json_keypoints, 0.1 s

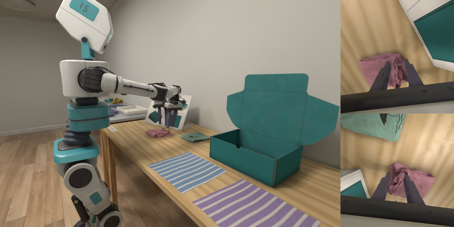R 569 -20 73, -8 14 -99, -99 -13 6, 39. L 571 89 70, -8 -15 -99, 99 -10 -6, 39. Base. Camera -80 -1043 405, 52 83 -20, 84 -54 0
{"right": {"points": [578.5, -37.3, 191.0, 598.4, -16.1, 70.9, 539.9, -23.7, 74.4]}, "left": {"points": [580.1, 107.4, 187.9, 600.3, 86.0, 67.8, 541.4, 91.8, 71.5]}, "base": [0.0, 0.0, 0.000]}

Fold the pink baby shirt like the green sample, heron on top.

{"right": {"points": [578.8, -42.5, 204.8, 601.8, -21.3, 84.6, 538.4, -30.1, 88.1]}, "left": {"points": [578.4, 107.1, 204.1, 601.1, 86.5, 83.7, 537.3, 93.1, 87.7]}, "base": [-0.2, 0.0, 0.000]}
